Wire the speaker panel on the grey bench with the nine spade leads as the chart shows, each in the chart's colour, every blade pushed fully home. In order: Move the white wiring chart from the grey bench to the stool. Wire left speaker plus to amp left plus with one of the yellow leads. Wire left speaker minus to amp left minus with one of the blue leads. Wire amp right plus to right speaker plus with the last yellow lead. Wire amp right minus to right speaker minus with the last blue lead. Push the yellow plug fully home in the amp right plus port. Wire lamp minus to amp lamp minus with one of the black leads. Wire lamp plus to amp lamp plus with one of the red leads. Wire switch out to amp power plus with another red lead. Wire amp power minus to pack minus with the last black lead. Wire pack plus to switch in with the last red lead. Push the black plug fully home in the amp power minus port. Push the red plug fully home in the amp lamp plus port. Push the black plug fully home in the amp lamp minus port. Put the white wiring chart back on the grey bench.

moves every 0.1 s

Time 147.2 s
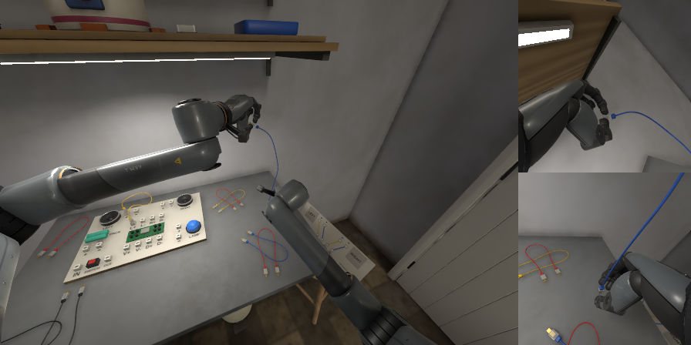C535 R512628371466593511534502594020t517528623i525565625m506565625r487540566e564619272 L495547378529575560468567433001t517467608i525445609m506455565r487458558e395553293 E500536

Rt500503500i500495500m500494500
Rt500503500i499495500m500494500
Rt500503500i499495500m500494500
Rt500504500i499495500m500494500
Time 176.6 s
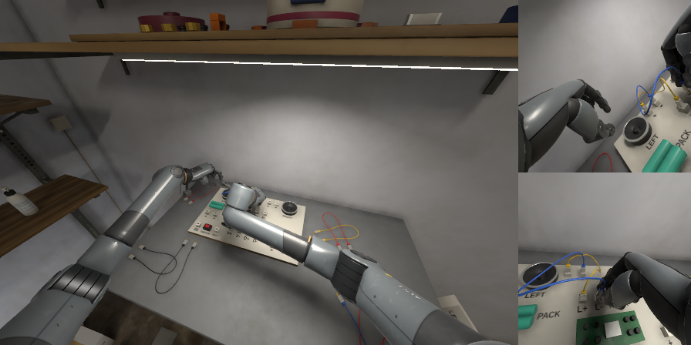C535 R490636382475593526573500568000t517537624i524553626m506542621r486543556e552601294 L453622404535586536441550437011t517473623i525435625m506456575r487459567e407598285 E500536

R503503502
R503504502499498500500
R502505502499497500500
R502504501
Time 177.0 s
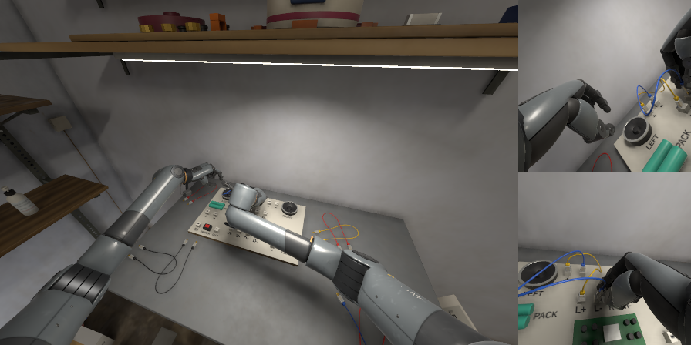C535 R491638383474593524571501571000t517537624i524553626m506542621r486543556e553601294 L453622404535586536441550437011t517473623i525435625m506456575r487459567e407598285 E500536

R501504500
hold
R500502500
hold
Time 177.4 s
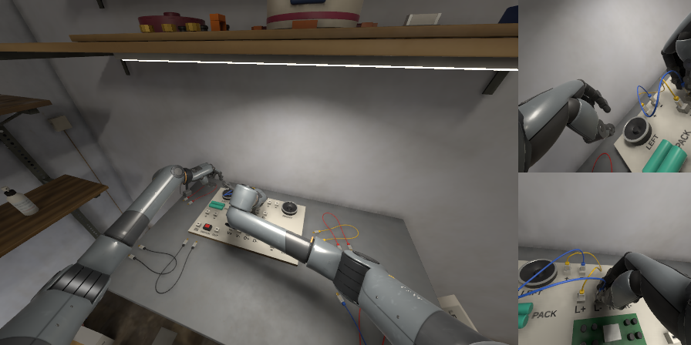C535 R491639383474593525571501571000t517537624i524553626m506542621r486543556e554601294 L453622404535586536441550437011t517473623i525435625m506456575r487459567e407598285 E500536

hold
R500501500
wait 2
R500502500
R500504500
R500506500
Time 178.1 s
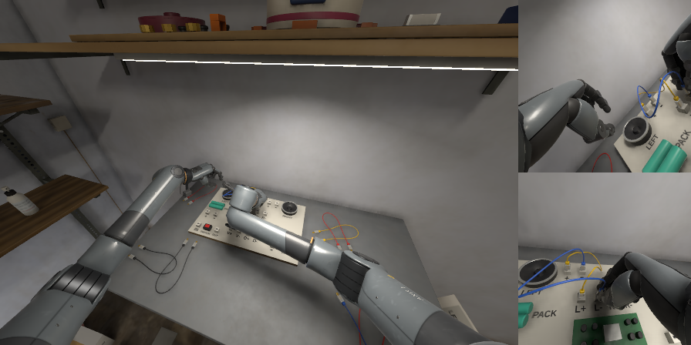C535 R491639383474593525571501571000t517537624i524553625m506542621r486543556e553602294 L453622404535586537441550437011t517473623i525435625m506456575r487459567e407598285 E500536

R500508500
R500509501
R500510501
R500510500
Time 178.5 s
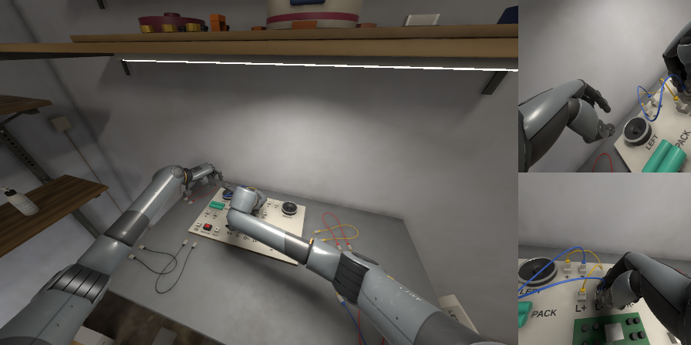C535 R491641383474593525571501571000t517537624i524553625m506542621r486543556e553602294 L453622404535586537441550437011t517473623i525435625m506456575r487459567e407598285 E500536

R501511500
R501512500499500500500
R500514501
R500516501t504529487i499482492
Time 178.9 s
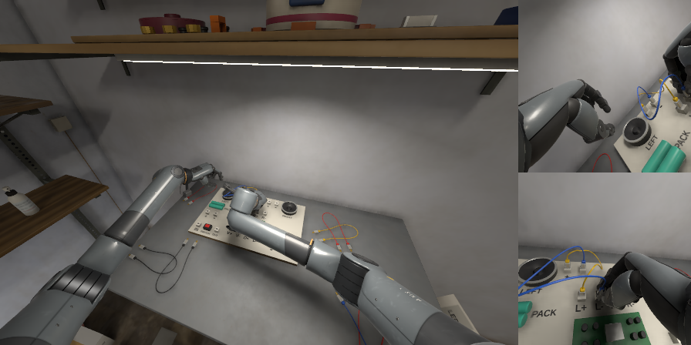C535 R491641384473593526571501571000t517537624i524553626m506542621r486543556e553602294 L453622405535586537441551437011t517473623i525435625m506456575r487459567e407598286 E500536

R500501501499500500500
hold
hold
hold
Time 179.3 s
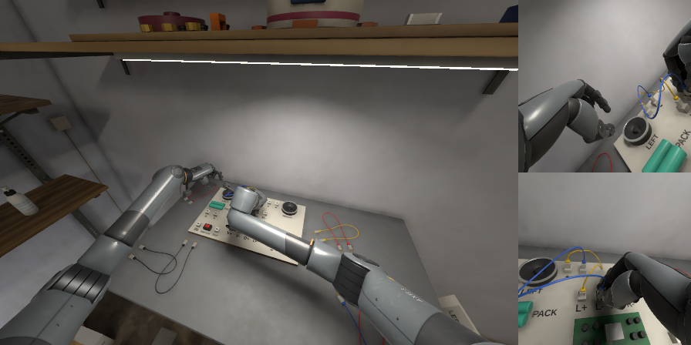C535 R491641383473593525571501571000t516538623i524554626m506542621r486543556e553602293 L453622404535586536441550437011t517473623i525435625m506456575r487459567e407598285 E500536

hold
hold
R500501501
hold
hold
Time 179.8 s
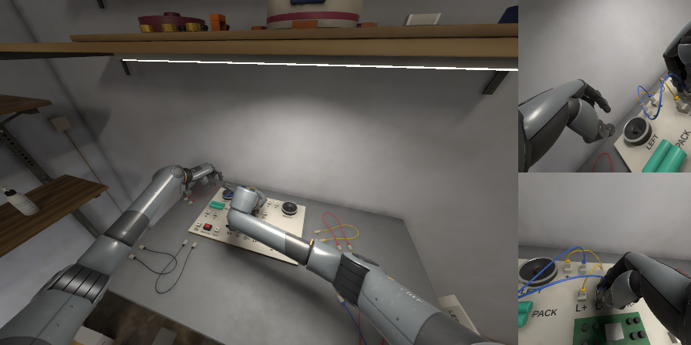C535 R491641383473593525571501571000t516538623i524554626m506542621r486543556e553602293 L453622404535586537441550437011t517473623i525435625m506456575r487459567e407598285 E500536

hold
Rt503520492i499486495m500495497 L500493499
R501501500t501506498i500496499m500499499 L499485496
R502499499t500499500i500501500m500501500 L499475491499501501500
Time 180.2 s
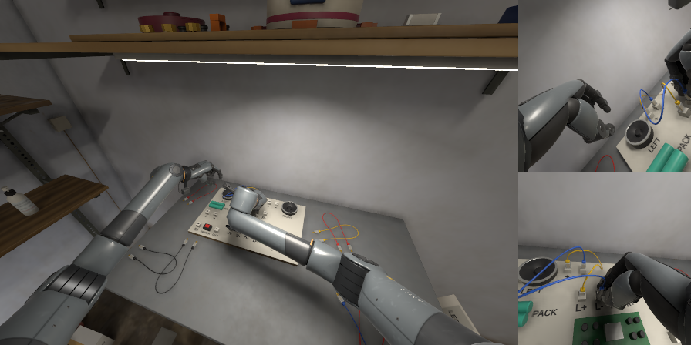C535 R491640383473593525571501571000t517537623i524555626m506543621r486543556e553602293 L452618403535587536441550437011t517473623i525435625m506456575r487459567e406597285 E500536

R503495499t500499500i500502500m500501500 L500468484498503502500
R505487496t500499500i500505501m500502500 L503463475497507505500
R507477492t500499500i500504500m500503500 L507465466495511508500
R510467488500500500500t499495500i501508499m500510501r500499502 L512470458493515512500
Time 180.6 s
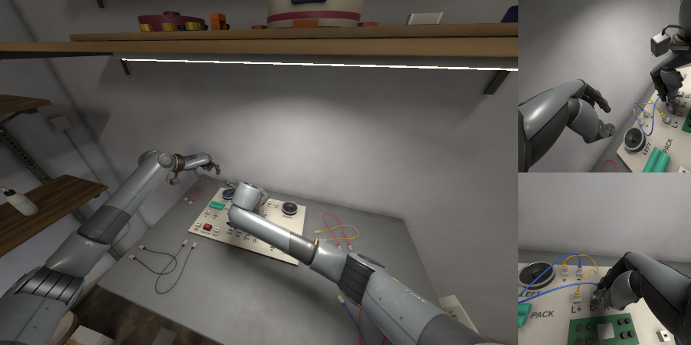C535 R493634380473593525571501571000t517535624i524556626m506546621r486543556e556603292 L454603390530591528429540442011t517473623i525435625m506456575r487459567e399593282 E500536

R512460487t499489500i501511499m500515502r500499505 L516476452491518515500
R511453488t500491500i501511499m500517503r500499505e511492506 L518481450490519516500
R509447490t500496500i501506499m500513502r500499505e508488510 L518484450490520516500
R508445491499498499500i500501499r500499505e505486511 L517486454490519515500
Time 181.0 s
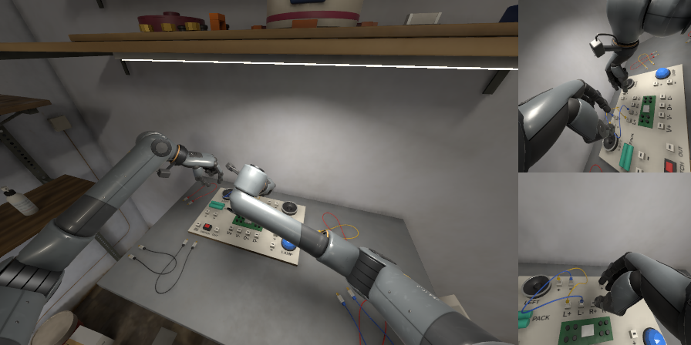C535 R498613375473593525571501571023t516526624i525567625m506564624r487541562e561600294 L460596368512599510409514461011t517473623i525435625m506456575r487459567e393584282 E500536

R510450492500495498500t500501500r500499505e507486509 L514487461491516513500
R518461493501489496500 L511490472493511509500
R528474492501484495500 L507494482495507505500
R538486491501480493500 L505498491497504503500
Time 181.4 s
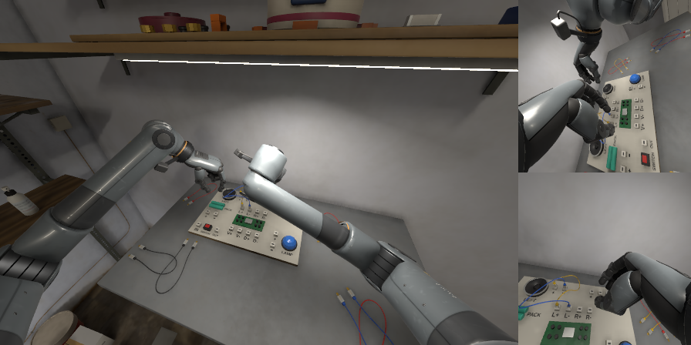C535 R507598372475594521556496583022t517527624i525566625m506566624r487540566e569596295 L463593357500600500403500474011t517473623i525435625m506456575r487459567e393579285 E500536

R545494491501476492500 L503499497499502501500
R548498490502474492500
R548500489502474492500e554496470
R543500490502477492500e546493471
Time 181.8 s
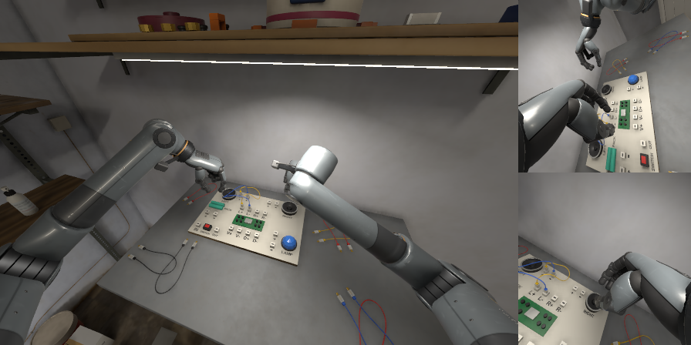C535 R527597367480597515520489597022t517527624i525566625m506566624r487540566e591596285 L463592357500600500403500475011t517473623i525435625m506456575r487459567e393579286 E500536

R536499492501481494500e535492474
R525499494501486496500 L499500500
R516500497501491497500
R508501499500496498500
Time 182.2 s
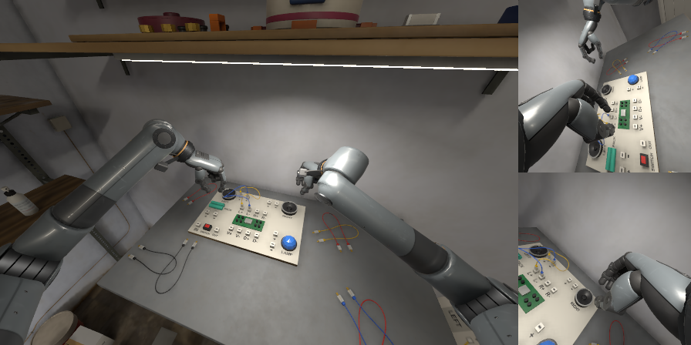C535 R538597365483598514501486599022t517527624i525566625m506566624r487540566e602593276 L463592357500600500403500475011t517473623i525435625m506456575r487459567e393579286 E500536

hold
R500500500
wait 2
Lt500504501i501494501
Lt500516502i502481502
